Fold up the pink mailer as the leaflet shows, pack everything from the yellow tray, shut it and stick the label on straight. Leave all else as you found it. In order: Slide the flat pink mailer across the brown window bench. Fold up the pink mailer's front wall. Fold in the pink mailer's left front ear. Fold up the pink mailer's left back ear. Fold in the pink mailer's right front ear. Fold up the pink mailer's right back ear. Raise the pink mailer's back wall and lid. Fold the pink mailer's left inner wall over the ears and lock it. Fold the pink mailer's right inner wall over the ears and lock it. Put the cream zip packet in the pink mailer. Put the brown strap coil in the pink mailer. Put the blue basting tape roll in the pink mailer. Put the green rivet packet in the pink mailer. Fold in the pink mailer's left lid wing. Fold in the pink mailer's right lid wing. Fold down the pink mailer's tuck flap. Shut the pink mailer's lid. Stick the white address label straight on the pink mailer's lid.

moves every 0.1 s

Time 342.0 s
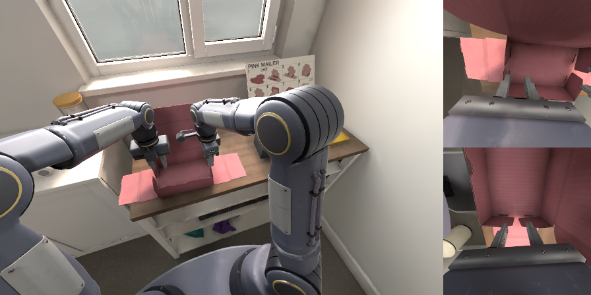C546 R484634358499600501462499593040e524539300 L438626344500600500596500527030e429541272 E482547

L451497488
L449502488
L451504488
L452511489
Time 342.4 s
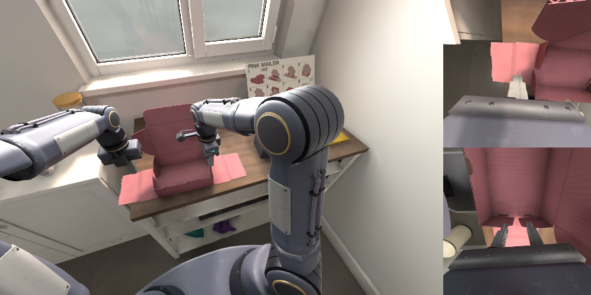C546 R484634359500600501463499593040e524539300 L416627339500600500596500527000e421540266 E482547

L456520491
L459528492
L463533493
L470537494
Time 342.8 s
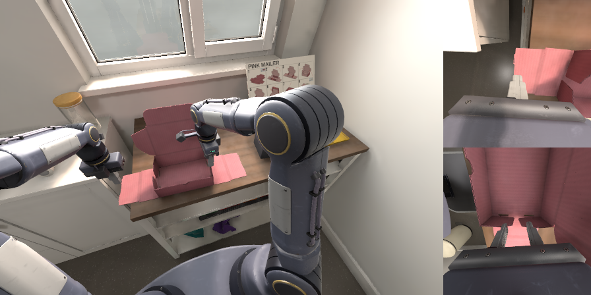C546 R485634358500600501463499593040e524539300 L399640336500600500596500527000e415543268 E482547

L478538495
L488527497
L496513499
L501504500
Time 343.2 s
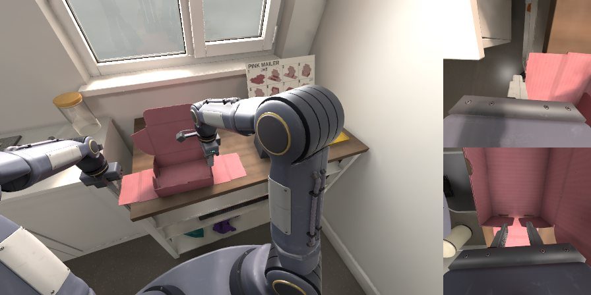C546 R485634358500600501463499593040e524539300 L394650335500600500596500527000e412547273 E482547

hold
hold
hold
R503506500 L506500502
R504506501 L511500504
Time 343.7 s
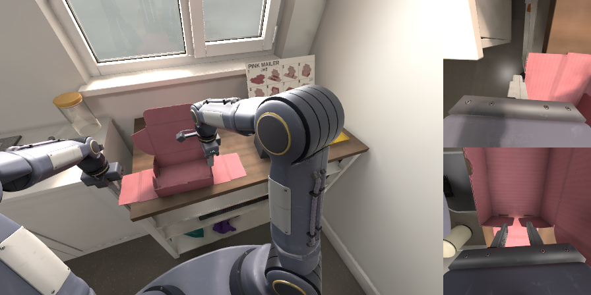C546 R485634359499600502463498593040e524539300 L395651335500600500596500527000e412547274 E482547

R505506501 L509500503
R505507501 L504499501
L503497500
L503495500500500499500
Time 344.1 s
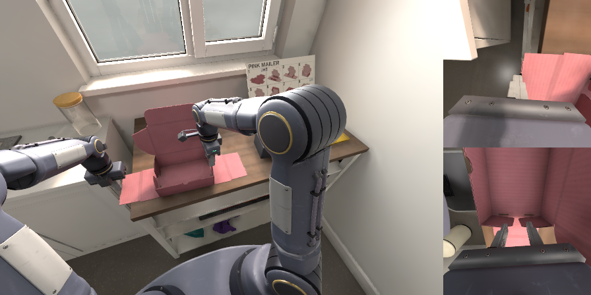C546 R486634359499600502462498593040e525539300 L397650336500600500596500527000e413547274 E482547

L503493500501500496500
L503489500502500492500
L505486501504500487500
L506483502505500483500
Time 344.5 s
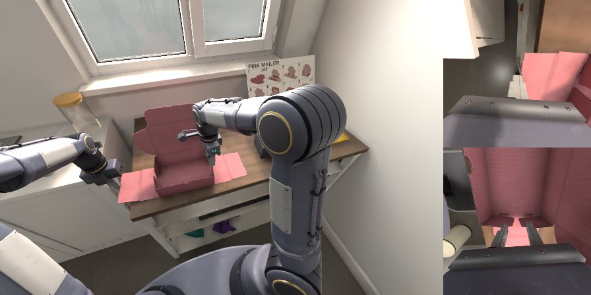C546 R486634359499600502462498593040e525539300 L398646336510599503596489527000e410546271 E482547

L510481502505500481500
L514481504505500481500
L519482505506500481500
L522485506506500481500
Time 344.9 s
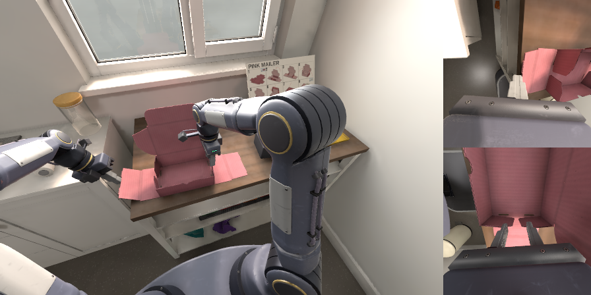C546 R486634359500600502463498593040e525539300 L402639338537592511589461525000e404548266 E482547

L525489506505500481500
L526494506505500480500
L522502505505500480500
L516510504505500482500
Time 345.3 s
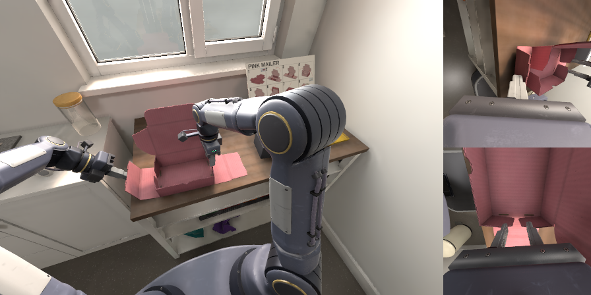C546 R486634359500600501463498593040e525539300 L412636340562577517574436521000e399551267 E482547

L508516502504500487500
L503516500502500492500
L502510499
L502504499
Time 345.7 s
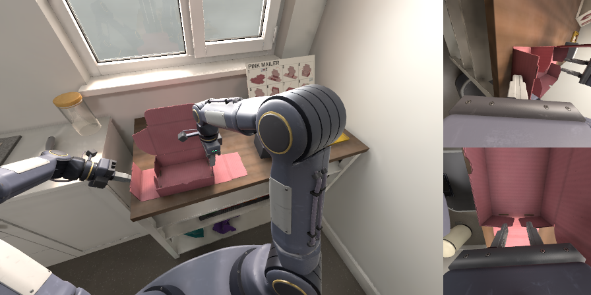C546 R486634359500600501463499593040e525539300 L413642341572567520564426518000e394556270 E482547

hold
hold
L510498498501497501540
L518495496503494501540
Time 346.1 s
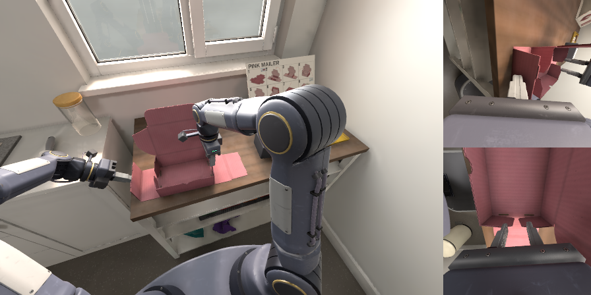C546 R486634359500600501463499593040e525539300 L415642340571567522564426519000e394555269 E482547

R502506499 L518493498504493502540
L512493501504494502540
L511491504504494503540
L514489505505494504500
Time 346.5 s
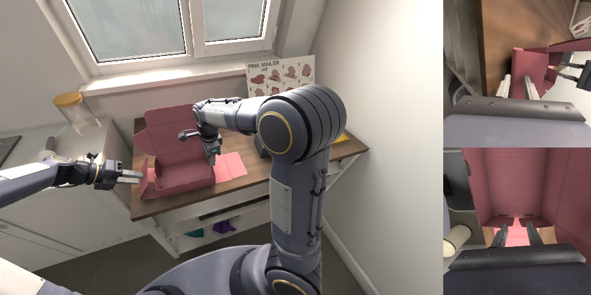C546 R486634359500600501462499593040e525539300 L420639341567567532564426521036e398550263 E482547

L517489507506493506500
L519490507506492509500
L520492507505492511500
L521494507505493513500
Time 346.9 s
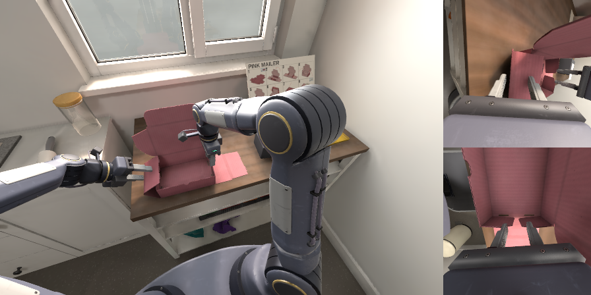C546 R486634359500600501463498593040e525539300 L428635344554571545571433522047e404544256 E482547

L519497507504493514500
L518498507504494513500
L517498506505494513500
L516498506504495513500
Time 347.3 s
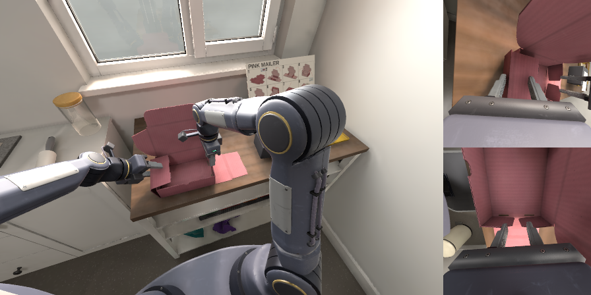C546 R486634359500600501463499593040e525539300 L435634347534577555581447526048e411540254 E482547

L515501505503496514500
L512503504503497516500
L509508503502498517500
R502507499 L508513502501498517500
